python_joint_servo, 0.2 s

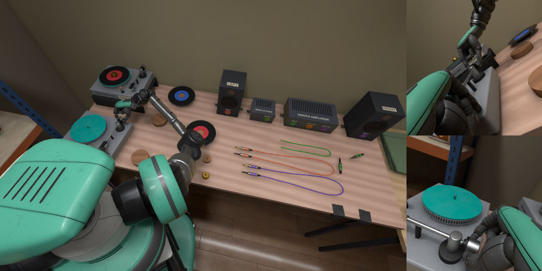R joints 49 35 -33 77 91 -66 -28, 582 -128 96, -10 44 -89, 67 69 26, 10, tips 16 29 124, 15 64 125, 7 45 63, -10 43 56, -22 42 51. L joints 32 49 -66 131 -14 -42 62, 417 -8 62, 47 -32 -82, -67 48 -57, 0, tips 21 -44 80, 17 -50 125, 6 -44 75, -10 -40 66, -22 -39 60. Torso joints 277. Base. Camera -183 -217 913, 49 -26 -84, -46 -89 1
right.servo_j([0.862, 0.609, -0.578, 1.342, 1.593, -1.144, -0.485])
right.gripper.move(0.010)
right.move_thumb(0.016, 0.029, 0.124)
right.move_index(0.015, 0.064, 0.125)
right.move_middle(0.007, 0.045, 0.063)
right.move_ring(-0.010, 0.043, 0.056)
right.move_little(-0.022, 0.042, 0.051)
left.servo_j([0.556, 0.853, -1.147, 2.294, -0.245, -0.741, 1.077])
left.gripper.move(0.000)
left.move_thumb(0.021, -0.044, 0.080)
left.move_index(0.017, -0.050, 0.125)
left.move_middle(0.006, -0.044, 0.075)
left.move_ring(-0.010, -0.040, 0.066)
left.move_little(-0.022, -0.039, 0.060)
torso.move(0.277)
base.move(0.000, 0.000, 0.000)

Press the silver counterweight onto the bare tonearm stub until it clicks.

right.servo_j([0.865, 0.610, -0.577, 1.338, 1.593, -1.145, -0.484])
right.gripper.move(0.000)
right.move_thumb(0.020, 0.059, 0.112)
right.move_index(0.021, 0.036, 0.114)
right.move_ring(-0.011, 0.043, 0.056)
right.move_little(-0.022, 0.042, 0.050)
left.servo_j([0.556, 0.852, -1.148, 2.292, -0.246, -0.740, 1.077])
left.move_index(0.017, -0.049, 0.125)
left.move_middle(0.006, -0.043, 0.075)
